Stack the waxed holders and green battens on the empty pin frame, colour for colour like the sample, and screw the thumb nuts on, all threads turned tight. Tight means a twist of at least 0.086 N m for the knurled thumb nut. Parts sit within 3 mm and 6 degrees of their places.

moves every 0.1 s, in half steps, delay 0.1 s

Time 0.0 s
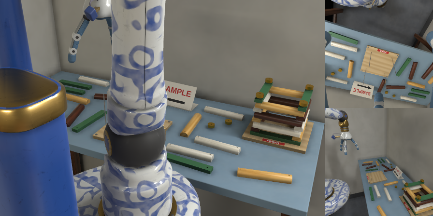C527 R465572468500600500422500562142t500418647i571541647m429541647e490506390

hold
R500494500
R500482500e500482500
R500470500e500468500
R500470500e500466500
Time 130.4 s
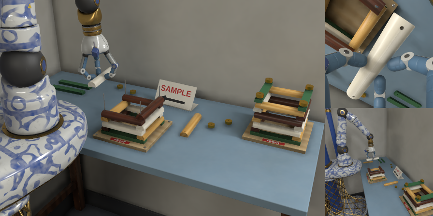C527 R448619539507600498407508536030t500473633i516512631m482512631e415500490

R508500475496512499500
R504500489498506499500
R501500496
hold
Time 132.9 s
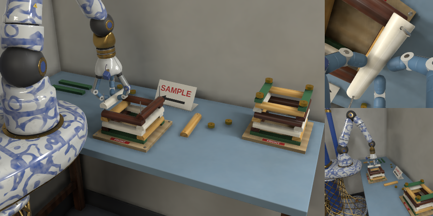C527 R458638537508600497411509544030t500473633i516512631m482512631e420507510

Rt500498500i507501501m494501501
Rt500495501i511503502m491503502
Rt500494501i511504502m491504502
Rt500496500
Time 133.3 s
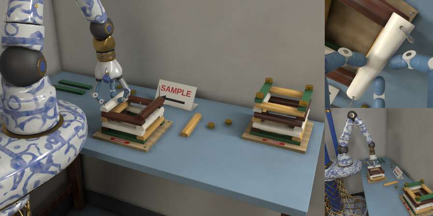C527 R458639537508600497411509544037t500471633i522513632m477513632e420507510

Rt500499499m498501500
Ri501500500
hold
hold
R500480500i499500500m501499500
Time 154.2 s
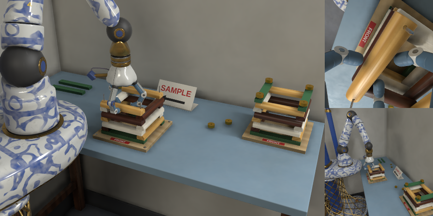C527 R468636516500600499544501590047t500468632i527516632m473516632e421506509

R499454504t500503500i496498499m504498499
R488430517t500500501i499500500m501500500e460474438
R473420537t500502499i497498499m503498499e461474420
R451442566t500500499i501500501m499500501e470484444
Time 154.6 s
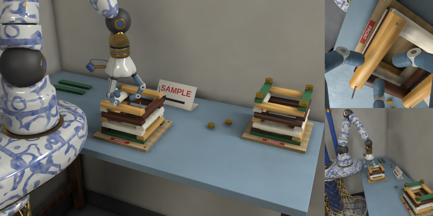C527 R467627518500600499544500590043t500469633i525515632m475515632e416503500

R435474588t500500499i499499500m501499500
R429494601t500502499i496498498m504498498
R426502602t500503499i495497498m506497498
R426516602501498503500t500499501i501500501m499500501
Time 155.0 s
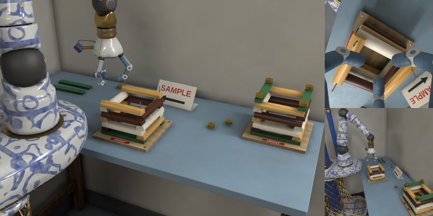C527 R453619538500600499544501590039t500471632i523513631m477513631e407502499

R427528600t500499501i504502502m496502502e452532575
R429538599e450538574
R429540599e455542571
R429542599504498501500e458544568
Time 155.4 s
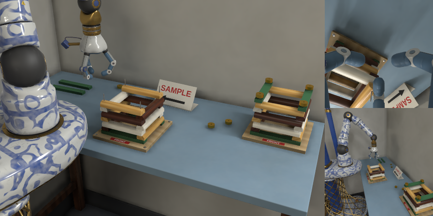C527 R440624557500600498544502590042t500470632i525514632m475514632e399508511

R430544597
R430544597
R430544597
R429544599
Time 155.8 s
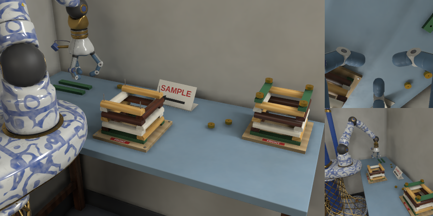C527 R423634580500600499543501590043t500470632i526515633m475515633e388522529

R428542596e464568551
R427544598502498501500
R430544597
R436548590
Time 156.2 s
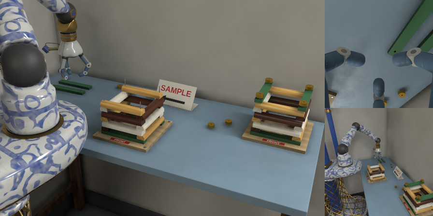C527 R409643601500600498542501591043t500470632i526515633m475515633e382538540

R444550578504500501500
R462552551
R482546523
R496528507
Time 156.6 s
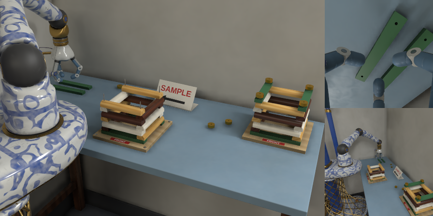C527 R399652615501600499542501591043t500470632i526515633m475515633e381549547

R499510502
hold
hold
R505512497
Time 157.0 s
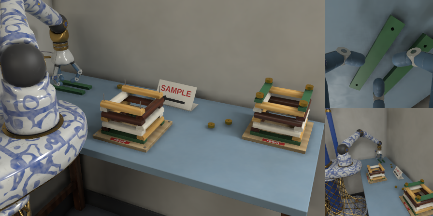C527 R399656616500600500542500591043t500470632i526515633m475515633e381551548

R509524497500498500500
R514530496e500516506
R512532496
R508528496
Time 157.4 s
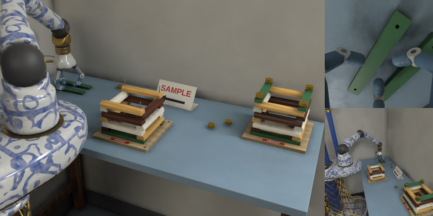C527 R401662615500600500541501591043t500470632i526515633m475515633e381555549

R503520497
R501510498
hold
hold
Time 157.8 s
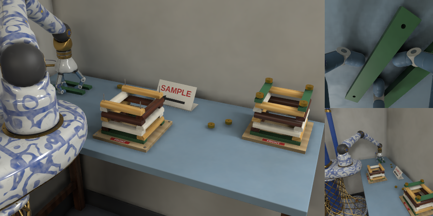C527 R401664615500600500541500591043t500470632i526514632m475515632e382556550

Rt500502500i496498500m504498500
hold
Rt500504500
Rt500505500i496498500m504498500
Ri496498501
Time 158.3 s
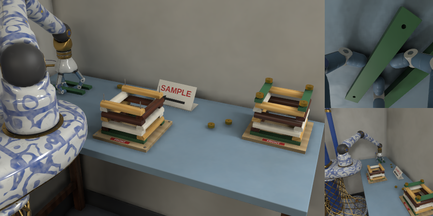C527 R401664614500600500541500591035t500473632i522513632m478513632e382556550

Rt500499501m503498501
Rt500498500i496497500m499500500
Ri496497500
Ri498499500m498501500
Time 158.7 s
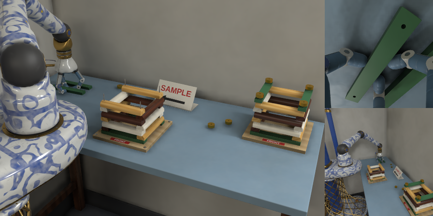C527 R401664615500600500541500591031t500473632i518511632m480512632e382556550

Rt500504499i499499499m503498499
Rt500506498i497498497m506496497
Ri497497497
R500492500i497496498m504496498
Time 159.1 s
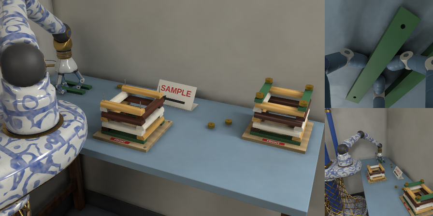C527 R401665614500600500541500591028t500475632i516511631m482511631e382556550

R500478500
R501452496500498500500
R505426491500496500500m501497499
R521418469500484500500
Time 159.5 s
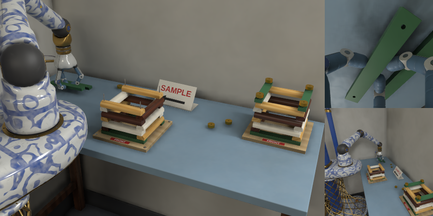C527 R402655614500600500540500592026t500474632i516511631m484511631e382549547

R540430435500464500500t500505498i497497498m503497498e513414456
R555442411500450500500e523408449
R561452400498446499500e535412444
R561456398498444499500e544416443
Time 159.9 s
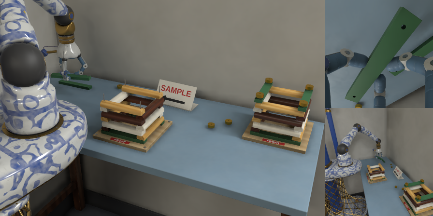C527 R410643600500600501514499599026t500475632i515511631m485511631e385535539

R561456398498444499500e547424440
R563456399496444499500e549430436
R563456399496444499500e551438430
R563456399498444499500e550442426
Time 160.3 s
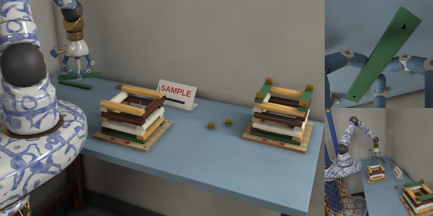C527 R425633575500600501468499595025t500475632i514511631m485511631e398514522

R562456396498444499500
R561456398496444499500
R563458399496444499500
R563462401498444499500i499496499m501496499
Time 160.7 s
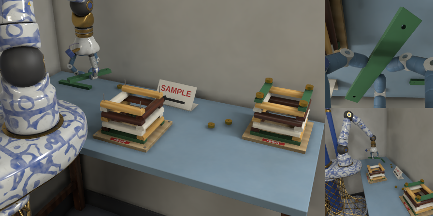C527 R436624556499600501436499577025t500475632i514511631m485511631e406505508

R560470402498446499500
R550480420496456499500
R535492444496468499500
R521498469499482497500
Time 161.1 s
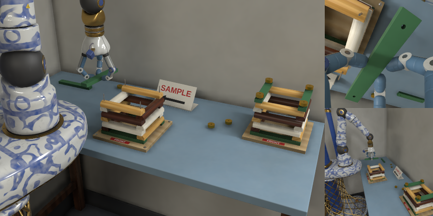C527 R448619536499600500412499548025t500475633i514511631m485511631e415500488

R512498483499490497500
R507498492
R503500497
hold
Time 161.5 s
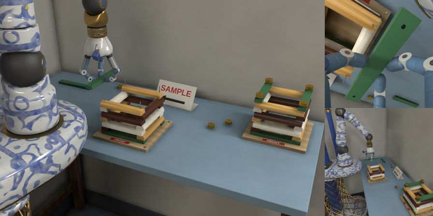C527 R450619534500600500410500544025t500475633i514511631m485511631e415499486

hold
R515506505
R530512512
R539516517
